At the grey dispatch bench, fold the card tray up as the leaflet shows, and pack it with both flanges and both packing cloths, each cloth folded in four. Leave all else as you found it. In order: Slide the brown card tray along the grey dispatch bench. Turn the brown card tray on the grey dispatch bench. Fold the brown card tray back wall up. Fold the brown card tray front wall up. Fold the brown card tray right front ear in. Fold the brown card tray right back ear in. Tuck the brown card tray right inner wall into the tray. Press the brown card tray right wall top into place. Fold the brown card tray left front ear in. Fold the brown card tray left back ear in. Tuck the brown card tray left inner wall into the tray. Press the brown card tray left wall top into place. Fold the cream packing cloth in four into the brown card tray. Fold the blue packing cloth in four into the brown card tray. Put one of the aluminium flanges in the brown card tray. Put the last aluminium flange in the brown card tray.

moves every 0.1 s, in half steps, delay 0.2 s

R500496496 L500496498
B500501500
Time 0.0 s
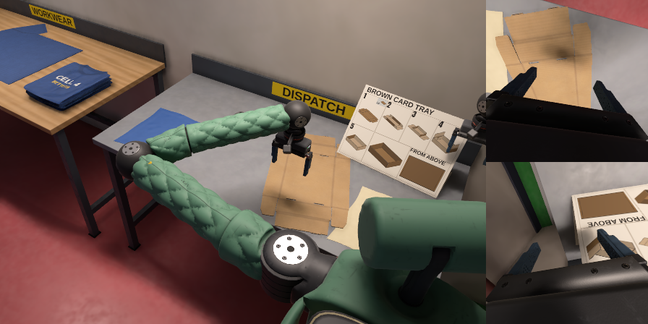C541 R698723516500600500417500556110e733682394 L541727503500600500417500556110e422690467

B499505500
R500498498 B498509500
L498498498 B498514500
B497519500
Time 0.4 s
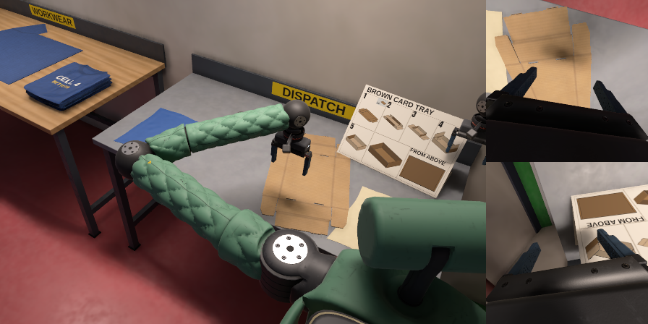C541 R697723516500600500417500556110e732682394 L540727504500600500417500556110e421690467

B496523500
B495527500
B495531500
B494535500
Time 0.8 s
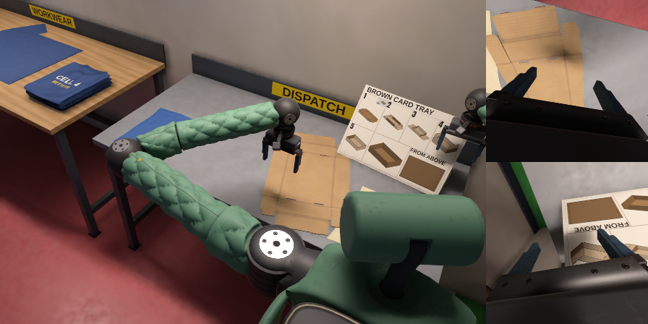C541 R689723520500600500417500555110e725682398 L532727508500600500417500556110e414690470

B493539500
B493542500
B493546500
B492547500
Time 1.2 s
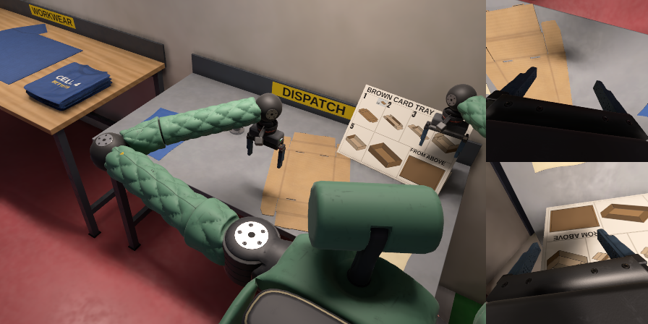C541 R675723526500600500417500556110e712682404 L518727514500600500417500556110e400690476

B491551500
B491553500
B491555500
B491556500
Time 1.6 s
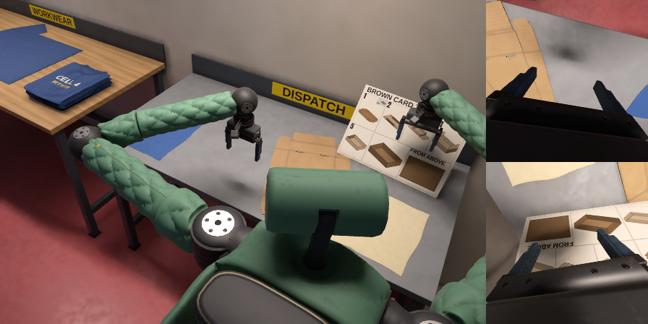C541 R655723535500600500417500556110e693682412 L498727523500600500417500556110e381690485

B490556500
B490557500
B490559500
B491557500
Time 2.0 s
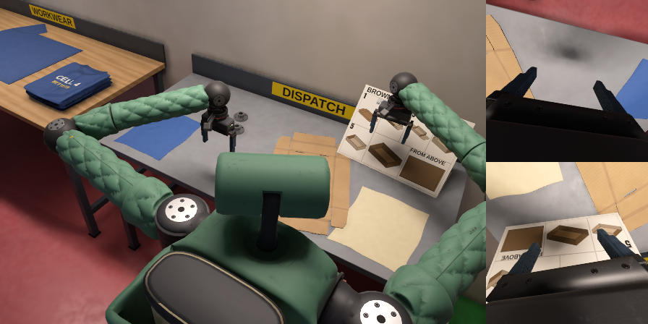C541 R633723545500600500417500556110e671682422 L476727533500600500417500556110e360690495

B490557501
B490556500
B491554500
B491552500
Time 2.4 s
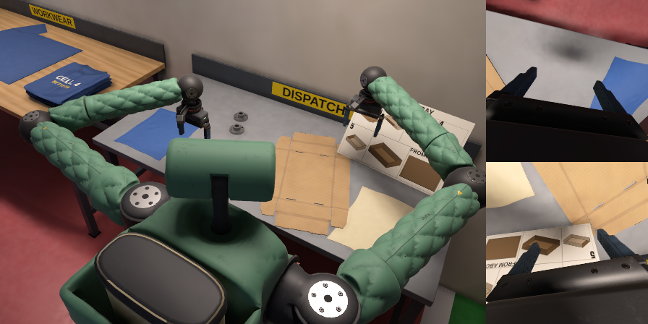C541 R610723555500600500417500555110e648682432 L453727543500600500417500556110e336690505

B491551500
B492550500
B493546500
B493543500
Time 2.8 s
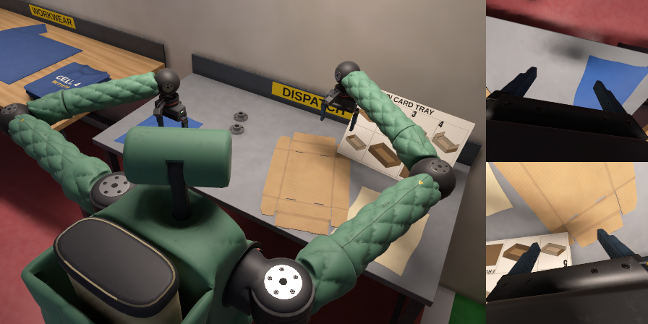C541 R590723564500600500417500556110e627682441 L433727552500600500417500556110e316690515

B493540500
B494536500
B495531500
B495527500
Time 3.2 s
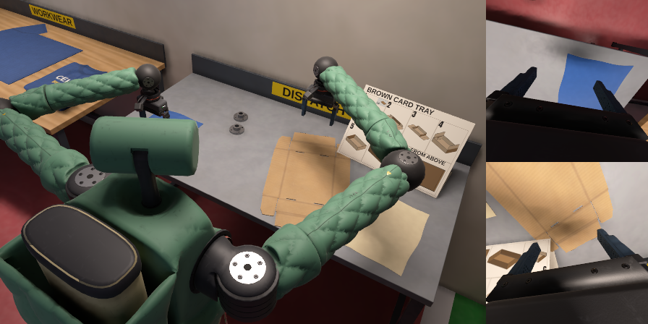C541 R573723572500600500417500556110e610682449 L416727560500600500417500556110e298690523

B496524500
B497520500
B497515500
B498509500
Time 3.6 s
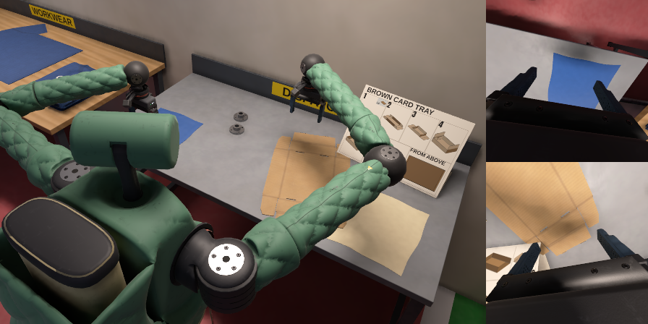C541 R562723576500600500417500556110e598682454 L405727565500600500417500556110e287690528

B499505500
hold
hold
hold
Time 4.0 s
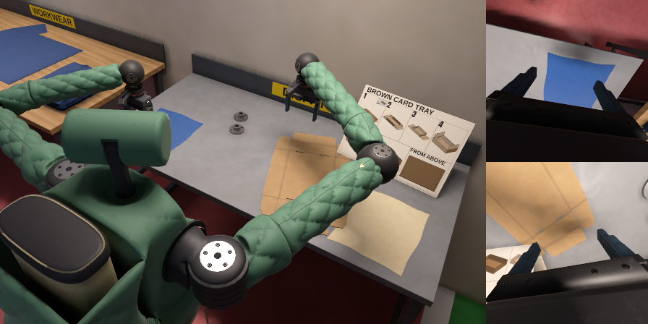C541 R559723578500600500417500556110e594682456 L402727566500600500417500556110e283690530

hold
E498500
E481496
E452491
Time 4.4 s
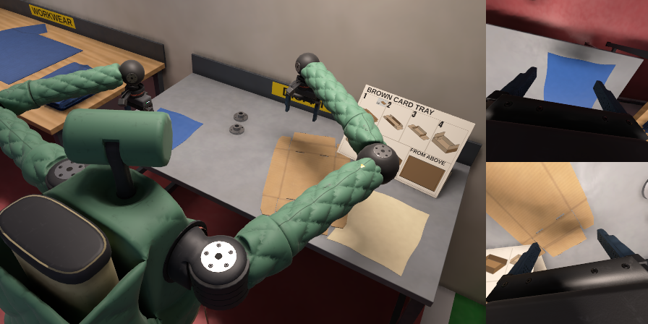C541 R559723578500600500417500556110e594682456 L402727566500600500417500556110e282690530

E420484
E400481
E400481
E422485
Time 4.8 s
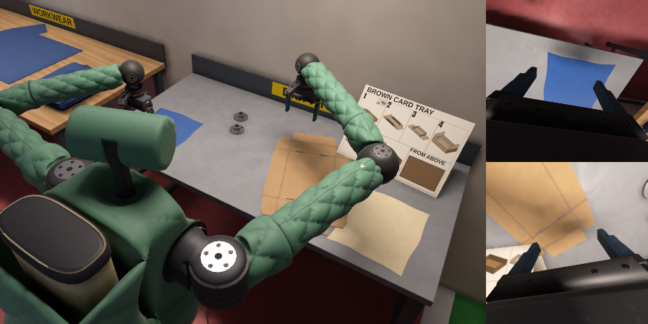C541 R559723578500600500417500556110e594682456 L402727566500600500417500556110e282690530

hold
hold
hold
hold
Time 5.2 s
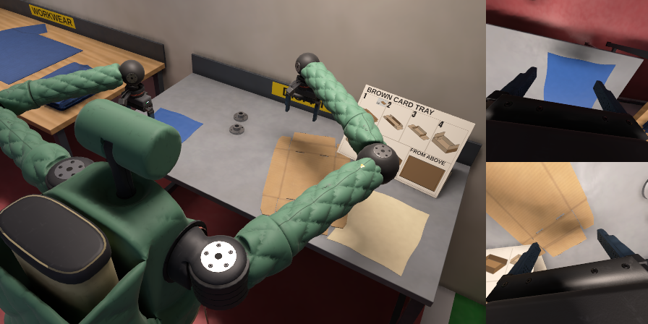C541 R559723578500600500417500556110e594682456 L402727566500600500417500556110e282690530

hold
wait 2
R505498489500490500500 L511498498500506500500
R507498481500480500500 L519500497500510500500
R511498473500472500500 L531502496500516500500
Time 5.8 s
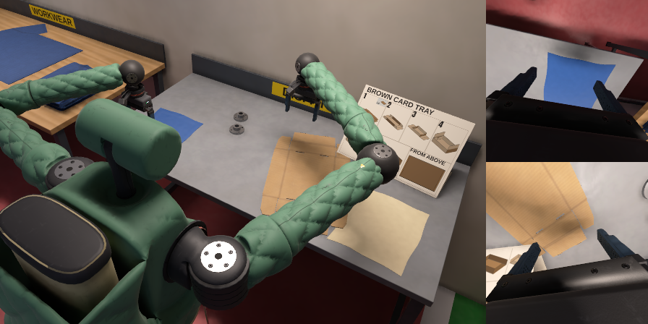C541 R559723578500600500416500555110e594682456 L402727566500600500417500556110e282690530

R512498468500466500500 L538504496500520500500
R515500466500462500500 L540506499500522500500
R512502468501462502500 L539506498500522500500
R512502468501462502500e512504482 L539506498502524499500
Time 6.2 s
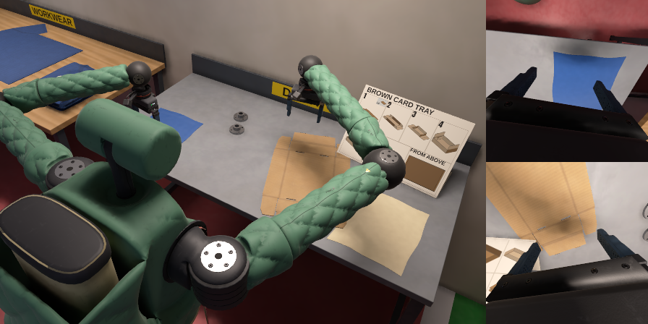C541 R561723572500600500406500535110e597683452 L409728566500600499425500566110e287690535

R512502468500464500500e511502483 L541504497502522499500
R512500468500466500500 L539504498500522500500
R513504469500466500500 L542506498500522500500
R513506469500466500500 L542506498500522500500
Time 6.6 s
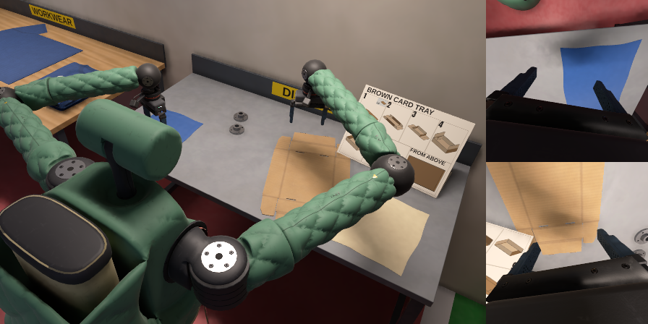C541 R564724566500600500400500508110e601683446 L417730566500600500437500578110e293691541

R513506469500466500500 L539504498500522500500
R513506469500468500500 L539504498500522500500
R510506472500468500500 L539504498502522499500e539496529
R510506472500468500500 L541506497502522499500
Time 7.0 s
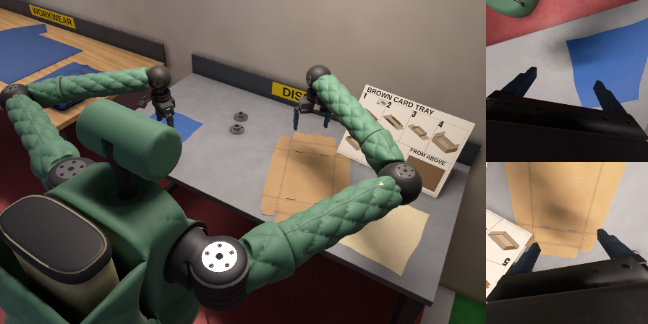C541 R567726560500600500402500483110e605685440 L426732566500600499451500587110e301691548

R510506472500470500500 L539504498500522500500
R511510473500472500500 L539506498500522500500
R511510473500472500500 L539506498500522500500
R511512473500472500500 L539506498500522500500
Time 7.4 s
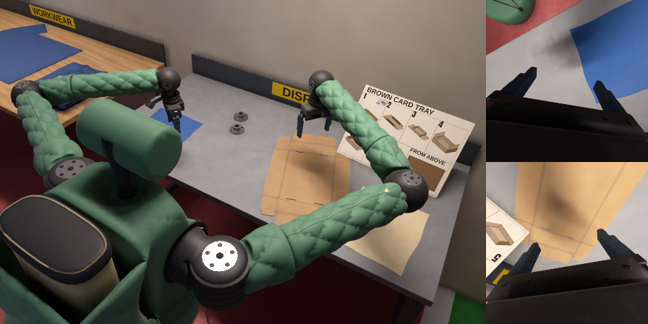C541 R569728555500600500408500461110e607687435 L435734566500600499466500594110e309691553

R511512473500472500500e507508486 L541504497502522499500
R509512474500472500500 L539504498502522499500
R511510476500474500500 L539504498500522500500
R511516476500474500500 L539508498500522500500
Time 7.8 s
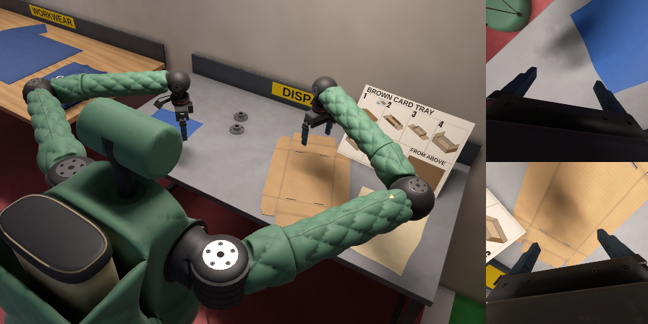C541 R571731550500600500419500442110e610689430 L443735566500600500482500598110e316691558

R509514477500474500500 L542504498500522500500
R509514477500476500500 L539504498500522500500
R509514477500478500500 L539504498502522499500
R509516477500478500500 L539506498502522499500
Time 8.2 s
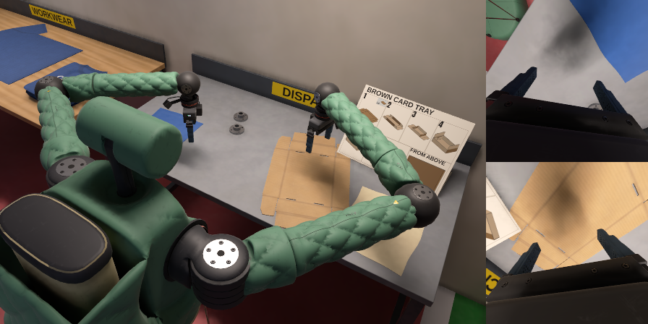C541 R573735545500600500431500427110e612690425 L452737566500600499499501600110e325692563

R509516477500476500500 L541506497500522500500
R510516479500478500500 L539504498500522500500
R510518479500478500500 L539504498500522500500
R508522480500480500500 L539504498502522499500
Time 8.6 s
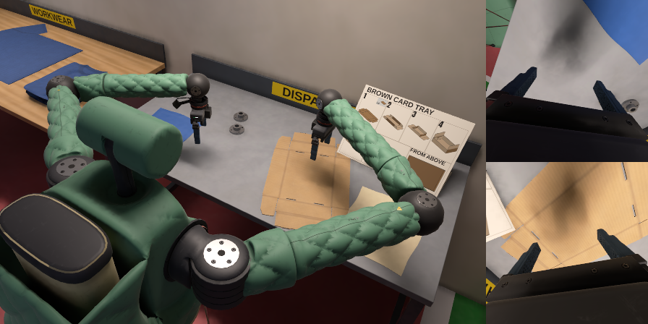C541 R575739541500600500445500416110e614692421 L460739566500600499515501599110e333693567

R507526478500480500500e503512491 L539506498502522499500
R507534481500480500500 L539506498500522500500e547506517
R508540483500482500500 L539504498500522500500
R508546483500484500500 L540500499502522499500
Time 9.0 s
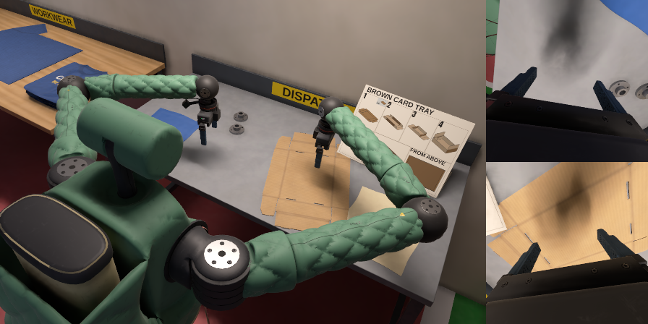C541 R577745537500600500459500409110e615694417 L469742567500600500531500595110e342694570

R507554481500484500500 L539508498500522500500
R506554484500484500500 L537506497500520500500
R506550487500488500500 L532504498500518500500
R504538488501490502500 L528502498500516500500
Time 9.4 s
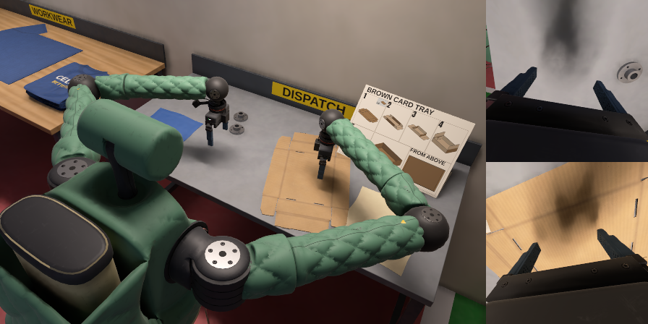C541 R579756534500600500470500404110e616699413 L477743567500600500547500589110e350694573

R503526491500492500500 L519502499502510499500
R501512494 L511500498502506499500
hold
hold
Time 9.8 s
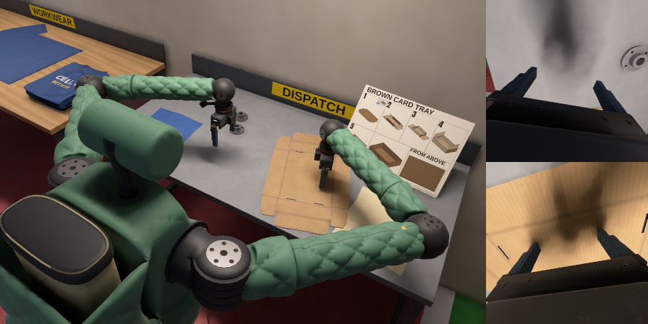C541 R580764532500600500478500403110e617703411 L483744567500600500555500583110e356695574

hold
hold
L499496498
R499494498 L498494497
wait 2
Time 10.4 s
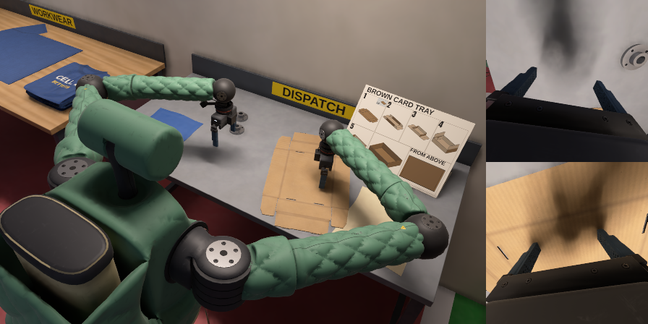C541 R580764532500600500477500403110e617704411 L483744567500600500556500583110e357695574

L499496498
hold
R499498498
R499500498e496500512
R499502498
R499502498
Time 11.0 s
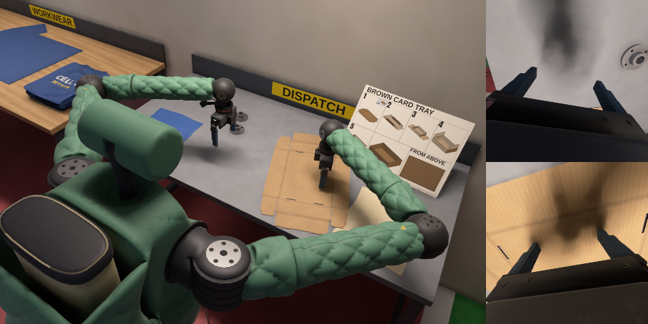C541 R580764532500600500477500403110e617703411 L483744567500600500556500583110e357695574

R498506497
R499504498
R499504498
R499504498
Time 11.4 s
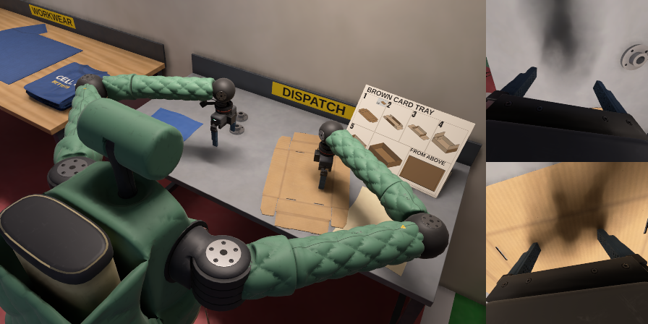C541 R579765532500600500477500403110e616703411 L483744567500600500556500583110e357695574

R499504498
R501506497 L499498498
R499498498
hold
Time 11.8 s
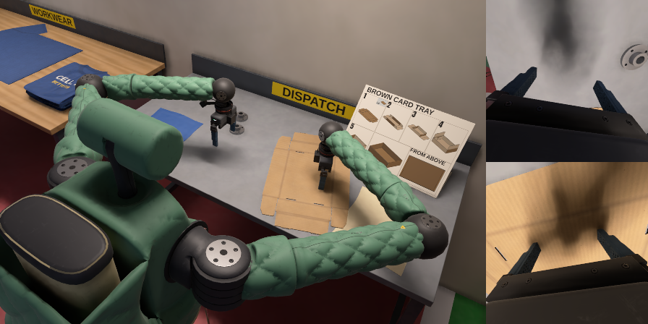C541 R579766532500600500477500403110e616704411 L483744567500600500556500583110e357695574

hold
hold
hold
hold
hold
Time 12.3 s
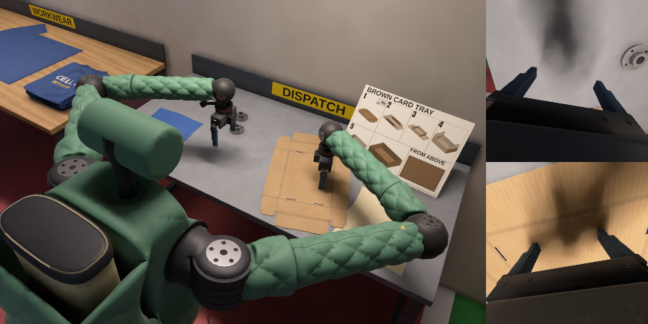C541 R579766532500600500477500403110e616704411 L483744567500600500556500583110e357695574

hold
R498500497
R498502497
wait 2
R493502497500502500500
R483504497500504500500
R470504498500506500500
R458504499500510500500
R451504499500510500500
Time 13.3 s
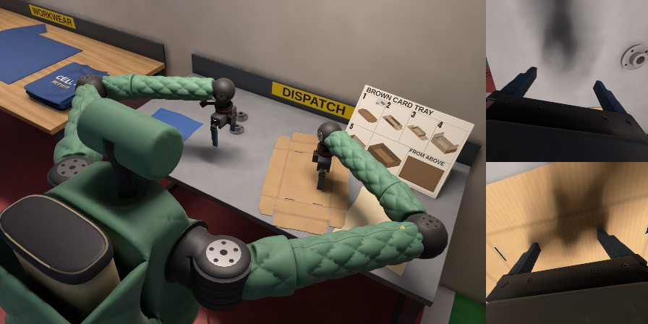C541 R577766532500600500476500403110e616704411 L483744567500600500556500583110e357695574

R448504498500510500500
R448504498501510502500
R448504498501510502500
R450504497500510500500
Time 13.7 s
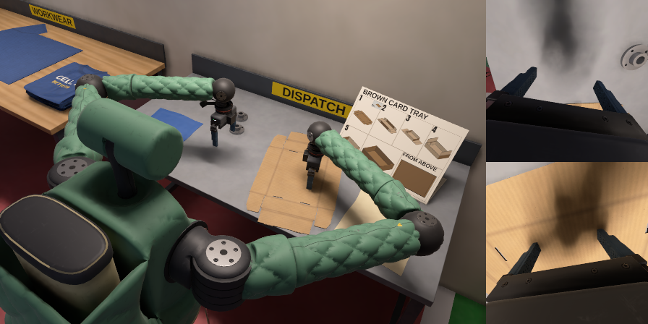C541 R568766532500600500468500405110e615705414 L483744567500600500556500583110e357695574

R448504498500510500500
R448504498500510500500
R451504499500510500500
R448504498501510502500
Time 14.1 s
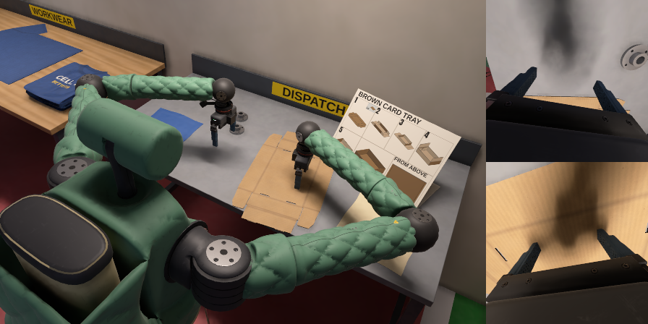C541 R558766532500600500460500408110e614706418 L483744567500600500556500583110e357695574

R448502498501510502500
R450502497500510500500
R448504498500510500500
R450504497500510500500
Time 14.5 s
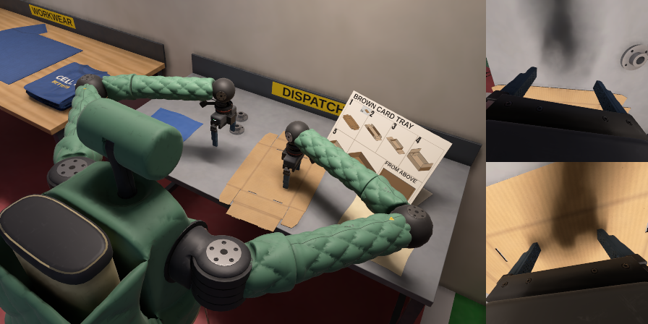C541 R548766532500600500453500412110e612708422 L483744567500600500556500583110e357695574

R453502498501510502500
R462504497501508502500
R470504498500506500500
R479504497500504500500 L501496497
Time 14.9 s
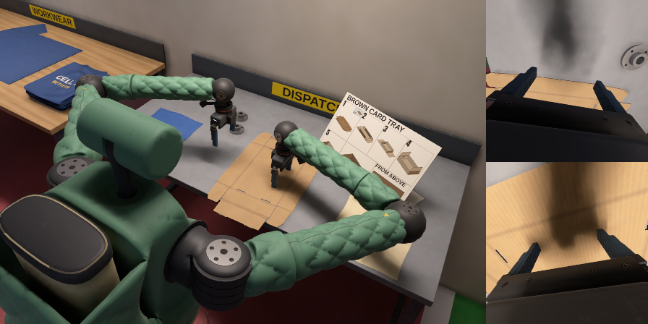C541 R538766532500600500447500415110e610709427 L482744567500600500556500583110e357695574

hold
hold
hold
R499494498500502500500
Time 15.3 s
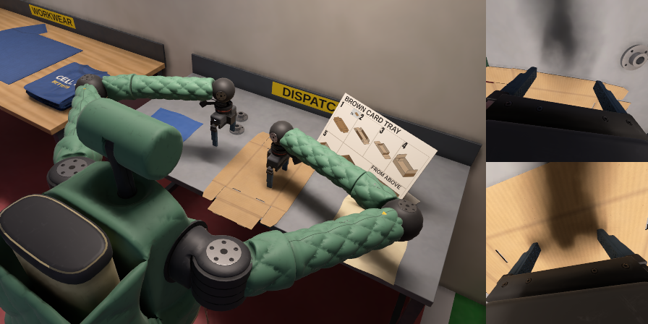C541 R535766532500600500445500417110e609710429 L483744567500600500556500583110e357695574

R502484499500506500500 L499498496
R506474498501510502500 L499498491
R513470498501514502500 L498496489
R522472497500520500500 L499496488
R527474497500524500500 L501498487
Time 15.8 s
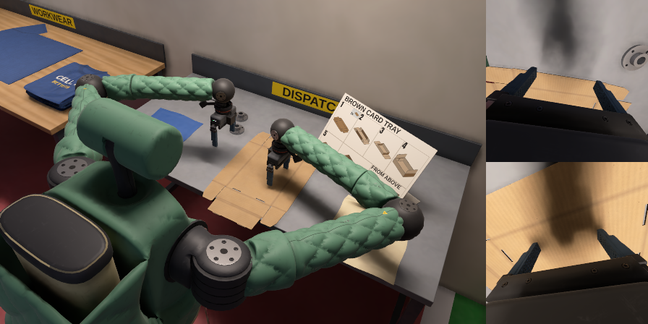C541 R536763532500600500440500420110e609709429 L482744566500600500556500583110e356695574

R532478498500528500500 L503500486
R537480497500530500500 L503500486
R538482496500530500500 L504500488
R537484497502530499500e505492489 L504500485
